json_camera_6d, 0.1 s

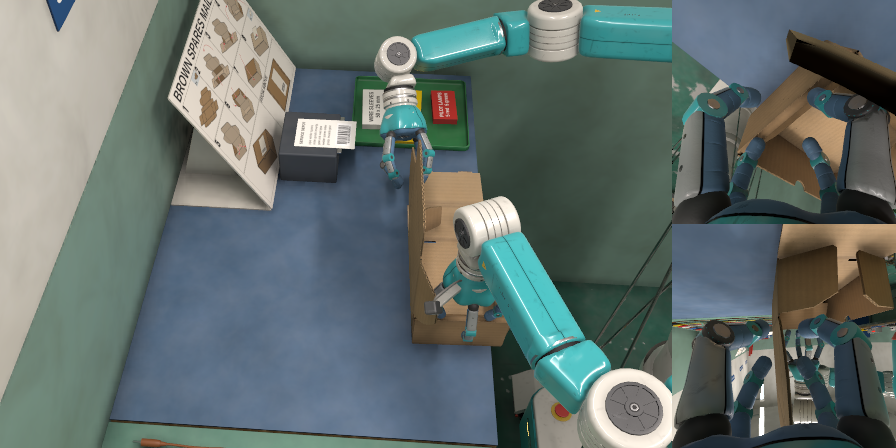R 127 -78 1272, 11 99 -9, 69 -14 -71, 39, tips 0 -26 123, 26 0 123, 0 26 123, -26 0 123. L 199 137 1127, 1 63 78, -100 -4 4, 58, tips 0 36 123, 35 0 123, 0 -36 123, -35 0 123. Base. Camera 1821, 0 -64 -77
{"right": {"position": [0.127, -0.078, 1.272], "rotation": [0.714, -0.010, 0.700, 0.692, -0.143, -0.708], "gripper": 0.039, "thumb": [0.000, -0.026, 0.123], "index": [0.026, 0.000, 0.123], "middle": [0.000, 0.026, 0.123], "ring": [-0.026, 0.000, 0.123]}, "left": {"position": [0.199, 0.137, 1.127], "rotation": [-0.059, 0.777, -0.627, -0.998, -0.042, 0.043], "gripper": 0.058, "thumb": [0.000, 0.036, 0.123], "index": [0.035, 0.000, 0.123], "middle": [0.000, -0.036, 0.123], "ring": [-0.035, 0.000, 0.123]}, "base": [0.000, 0.000, 0.000]}

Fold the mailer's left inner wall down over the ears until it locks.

{"right": {"position": [0.129, -0.113, 1.298], "rotation": [0.714, -0.011, 0.700, 0.691, -0.146, -0.708], "gripper": 0.040, "thumb": [0.000, -0.028, 0.123], "index": [0.028, 0.000, 0.123], "middle": [0.000, 0.028, 0.123], "ring": [-0.028, 0.000, 0.123]}, "left": {"position": [0.199, 0.146, 1.135], "rotation": [-0.058, 0.770, -0.635, -0.998, -0.039, 0.044], "gripper": 0.060, "thumb": [0.000, 0.039, 0.124], "index": [0.038, 0.000, 0.123], "middle": [0.000, -0.036, 0.124], "ring": [-0.038, 0.000, 0.123]}, "base": [0.000, 0.000, 0.000]}
